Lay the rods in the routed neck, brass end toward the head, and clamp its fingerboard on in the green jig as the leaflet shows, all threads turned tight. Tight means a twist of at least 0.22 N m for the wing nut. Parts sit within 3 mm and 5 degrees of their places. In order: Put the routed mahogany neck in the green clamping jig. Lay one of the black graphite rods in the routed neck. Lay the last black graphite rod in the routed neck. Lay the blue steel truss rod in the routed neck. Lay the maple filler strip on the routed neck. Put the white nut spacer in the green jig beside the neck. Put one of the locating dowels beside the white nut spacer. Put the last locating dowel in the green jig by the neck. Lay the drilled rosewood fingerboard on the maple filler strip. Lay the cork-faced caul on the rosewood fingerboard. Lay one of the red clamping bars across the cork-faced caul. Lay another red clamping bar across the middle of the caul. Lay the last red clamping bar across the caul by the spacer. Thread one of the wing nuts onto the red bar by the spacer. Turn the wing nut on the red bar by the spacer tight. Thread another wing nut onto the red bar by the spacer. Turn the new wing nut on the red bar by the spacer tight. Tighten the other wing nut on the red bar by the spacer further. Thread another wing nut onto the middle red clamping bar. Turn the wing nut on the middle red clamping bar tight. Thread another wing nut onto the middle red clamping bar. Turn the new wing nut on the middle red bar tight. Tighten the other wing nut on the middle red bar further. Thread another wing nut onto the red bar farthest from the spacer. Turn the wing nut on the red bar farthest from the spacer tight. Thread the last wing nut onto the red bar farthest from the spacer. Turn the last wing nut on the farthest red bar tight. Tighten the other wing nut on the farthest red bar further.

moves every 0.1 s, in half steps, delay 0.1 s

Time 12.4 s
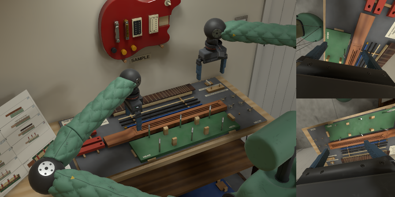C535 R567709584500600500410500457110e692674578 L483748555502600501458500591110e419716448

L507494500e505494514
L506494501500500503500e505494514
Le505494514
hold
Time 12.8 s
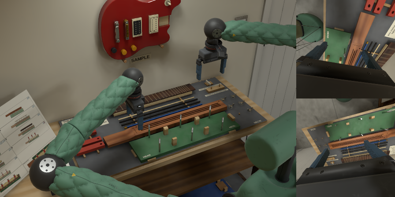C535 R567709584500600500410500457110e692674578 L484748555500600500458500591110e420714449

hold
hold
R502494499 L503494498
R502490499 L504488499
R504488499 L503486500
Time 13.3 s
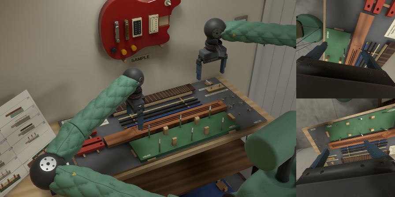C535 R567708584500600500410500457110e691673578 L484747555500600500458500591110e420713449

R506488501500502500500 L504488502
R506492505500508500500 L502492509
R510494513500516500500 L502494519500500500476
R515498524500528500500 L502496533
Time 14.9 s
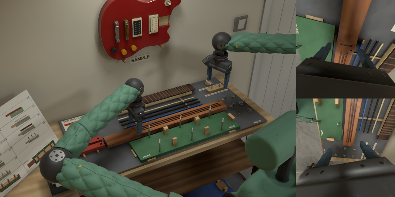C535 R584744618500600500439500579086e705682579 L484773574500600500458500591086e422722464

R516600528500532500500e491536524 L502496499
R509594516502520499500e489536526
R505586506503510500500e484534525
R503568500
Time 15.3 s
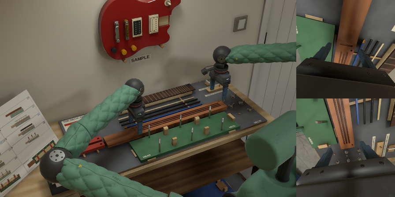C535 R587764623500600500457500590086e705689582 L484773574500600500458500591086e422722464

R500542497e490536523
R500518497500500500500
hold
hold
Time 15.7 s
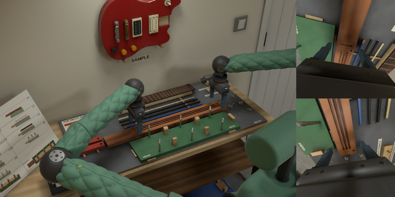C535 R587773623500600500457500591086e705693584 L484772574500600500458500591086e422722464

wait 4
R500494497 L499498498
R502494496
hold
hold
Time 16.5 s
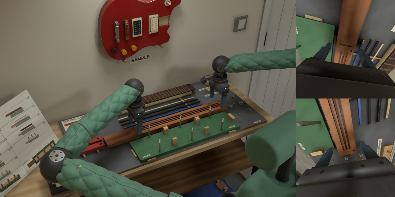C535 R587772623500600500457500590086e706693584 L484773574500600500458500591086e422722464

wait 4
R499506498 L500506500
R499516498 L500516500
R499522498 L500522500
R499522498 L502522499
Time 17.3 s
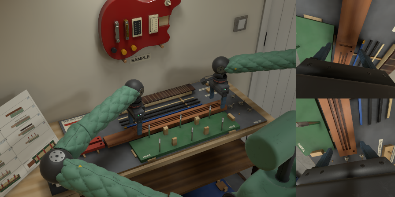C535 R587775623500600500457500590086e705694585 L483775575500600500458500591086e422724464

R500520497 L500520497
R500518497 L500518497
R500512497 L500512497
hold
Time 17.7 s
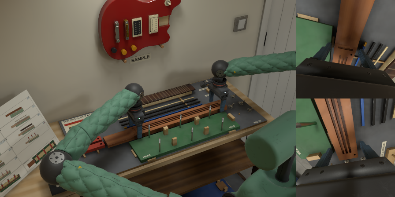C535 R586780623500600500457500590086e705696586 L483780575500600500458500591086e422726464

hold
R502496499498500501460 L500496497500500500460
R502496499498500501460 L500496497500500500460
R502496499500500500460 L502496499500500500460
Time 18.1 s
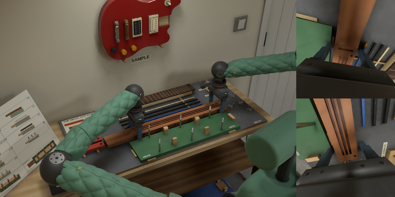C535 R586780623500600499457500590073e705696586 L483780575500600500458500591084e422726464

R500496497502500499460 L502498499500500500460
R500496497500500500490 L502498499500498500490
R500496497500500500490 L502498499500498500490
R500494497500500500490 L502494499500498500490
R500482497 L502482499e504492509
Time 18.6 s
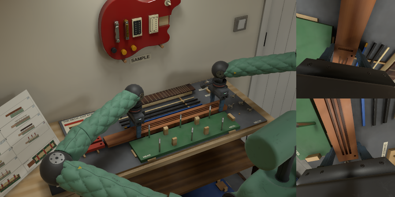C535 R587780623500600499458500591066e705696586 L483780575500600500458500591066e422726464

R499464498 L502464499e506484508
R500436497e489478496 L502436499e509476508
R502416496e490472490 L502416496e510472510
R501406494 L502406496e510470510
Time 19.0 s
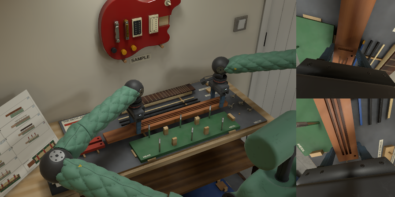C535 R587769623500600499457500591066e706692584 L483769575500600500458500591066e422721464

R500420490 L501418492e509476508
R501440482 L501440482e503482498
R502466466500500500500 L502464466e498490487
R505482446 L505480446
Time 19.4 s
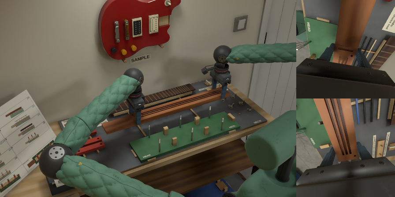C535 R587757620500600499457500590066e707687581 L484758571500600500458500591066e423716461

R506490428 L506488428
R508496414 L508494414
R508496411e508494491 L508496411
R507496422e504492492 L507496420
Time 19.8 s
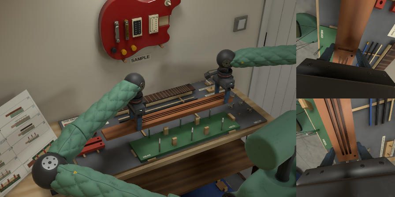C535 R588756604500600500458500591066e712686578 L485757555499600500458500591066e419718449

R506498435e502494496 L505496434
R505504456 L504502455
R504512472 L504510472
R503530488 L502528486
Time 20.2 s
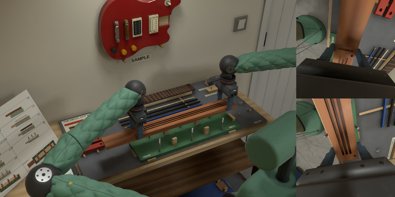C535 R589758594500600500458500591066e713685576 L486758545500600500457500591066e417719441

R502542496 L501540494e497514500
R502542499 L502540499
R503530498 L503530498502500499500
R503514498 L503514498
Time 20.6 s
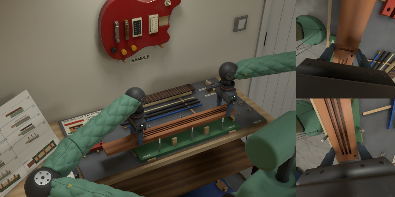C535 R589766593500600499458501591066e713688578 L486766545500600500457500591066e416722440

hold
hold
hold
hold
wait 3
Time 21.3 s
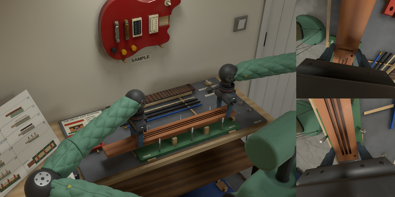C535 R589767593500600500457500591066e713689579 L486767545500600500457500590066e416722440

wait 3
R500508497e488500507 L499504498
R500518497 L499516498
R500528497 L499526498
R502532499 L499532498
R502532499 L502530499
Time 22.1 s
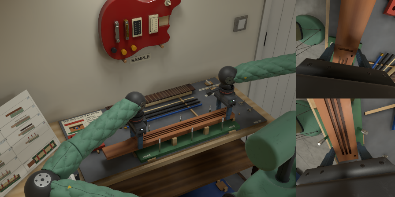C535 R589772593500600499458500591066e712690580 L485772545500600500458500591066e416725440

R502530499 L503526498
R503522498 L503520498
R503512498e488502507 L502510499
L502500499
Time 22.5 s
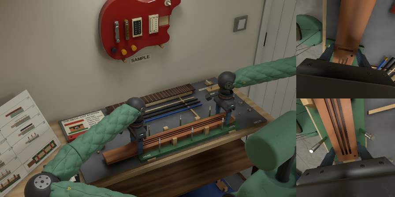C535 R589778593500600500458500591066e711692581 L486778545500600500458500591066e415727440

R504498499 L504496499
hold
hold
hold
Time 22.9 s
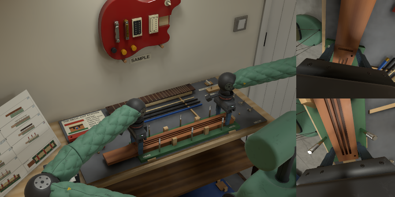C535 R589778593500600500458500591066e711691581 L486778545500600500458500591066e415727440

L502494499
hold
R503498500
L503494500
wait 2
L503494498
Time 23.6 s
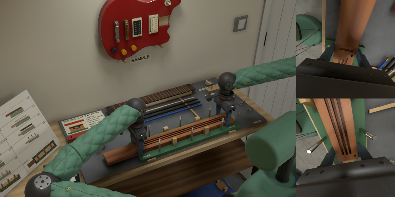C535 R589778594500600499458500591066e711691581 L486778545500600500458500591066e415727440

R503498498500500500514 L503496498500500500514
hold
hold
R502498499
R502496499 L502496499
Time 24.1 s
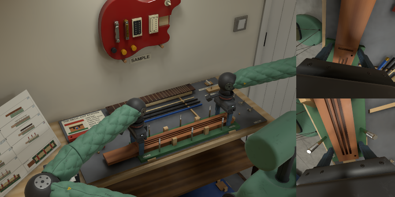C535 R589778593500600499458500591080e712692581 L486777545500600500457500591080e415727440

R502490499 L502488499
R502480499 L502478499
R502474499 L502472499
R502472499 L502472499
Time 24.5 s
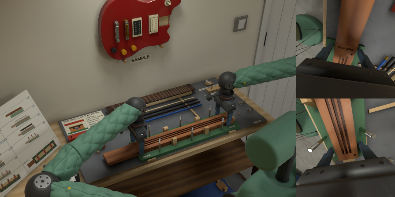C535 R589776594500600499458500591080e712691580 L486775545500600500458500591080e415726440

R500482503 L500482503
R494492509500500500460 L497490512500500500460e504490515
R485498526 L492498529e506494528
R475498544 L486498548e508496541
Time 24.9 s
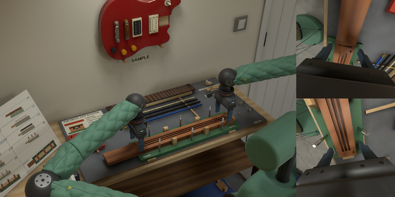C535 R588773595500600499458500591080e710690581 L485772547500600500457500591065e416724442

R463498563 L479498571
R453498581e433502531 L472496589
R445498594e420502533 L469498601
R440498600e414508535 L466500611
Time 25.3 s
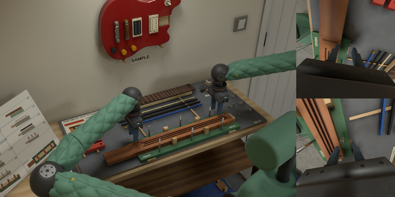C535 R580773610500600499458501591040e699690586 L480772563501600499458501591040e419723454

R442502596e415518537 L467502610
R447502590e420520533 L470502600
R459502571e432518526 L476500578
R468498554 L481496562
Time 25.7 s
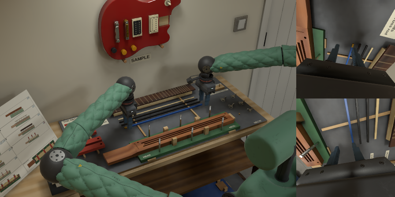C535 R568774629500600499458501591040e685692591 L473774584501600499458501591040e424723469

R482496533 L489496538
R490496517 L496496521
hold
R500496500
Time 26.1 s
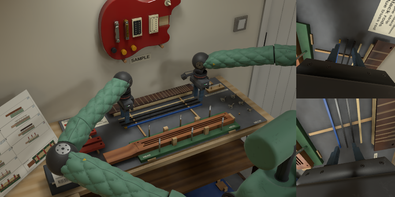C535 R564774636500600499458501591040e681693592 L471773592500600500457500591040e426723473

hold
hold
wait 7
R500506500500500500473 L502506499500500500473
R499516498 L502516499
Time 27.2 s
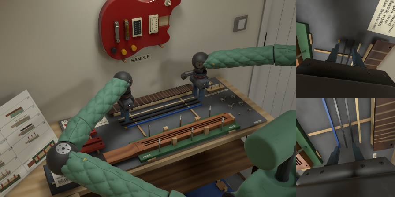C535 R564774636500600499458500591040e681693592 L471774592500600500458500591040e426724473

R499522498 L500524500
R499520498 L500522500
R500520497 L502520499
R502518496 L502520496
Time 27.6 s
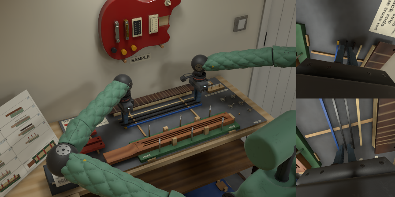C535 R563779636500600499458500591013e680695593 L471779592500600500458500591013e425726473

R503512498
R502502499501500502487 L502504499500500500487
R502498499
hold
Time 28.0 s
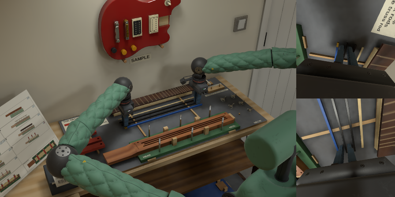C535 R563781636499600500458500591005e681696594 L471781592500600500458500591013e425727474

hold
R502496499 L500494497
R502490499 L500490497
R502484499 L502484499e507494512
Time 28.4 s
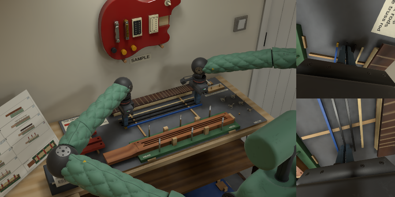C535 R563781636499600500457500591004e681696594 L471781592500600500457500591004e425727473

R502478499 L502478499
R503476498500500500500e484496502 L502476496
R507476492 L506474491
R511472484 L510470483
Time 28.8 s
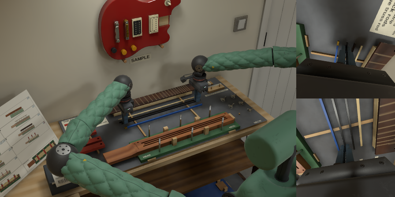C535 R563777636499600500457500590004e681694593 L471778592500600500457500590004e425724473

R520454467 L519452468
R531432452 L528432451
R543420430e540468473 L540420430
R552422413e552468469 L551422414e492470463
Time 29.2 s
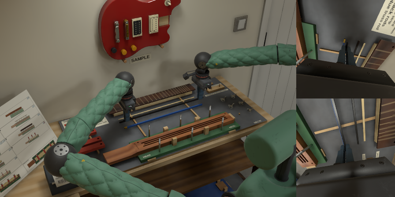C535 R568768628499600500457499591004e689688588 L475768585500600500457500590004e424720467

R560444400e559478468 L558444401e490478457
R563468397e562492473 L562466396e488488457
R561488399e559502475 L562488396e486500458
R558498404e554504479 L558498404
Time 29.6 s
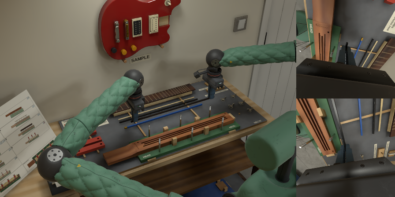C535 R580758609499600501457499591004e704684580 L487758565500600501457499590004e421716456

R549510418 L547510419
R539522436 L538522434
R526542455 L527542452
R518556471e503522510 L516556471
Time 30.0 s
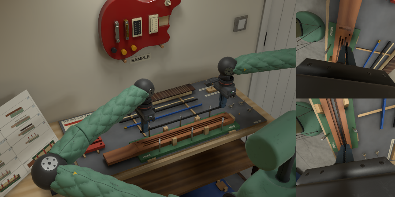C535 R589761593499600501457499590004e713687578 L496761550500600500457500590004e419718450

R509552486 L508552487
R504538495 L502538493500500500500
R502524496 L502524496
R503512498 L500512497
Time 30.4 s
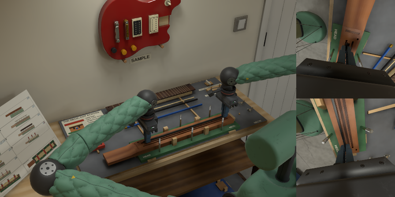C535 R590771591499600500457500590004e714690579 L497771547500600500457500590004e418722449

hold
R502500499
hold
hold
hold
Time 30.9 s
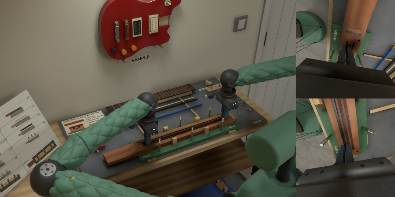C535 R590772591499600500457500590004e714690579 L497772547500600500457500590004e418722449

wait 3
R502502499 L502504499
R502506499 L502508499
R502508499 L500508500
R500506500 L500506500
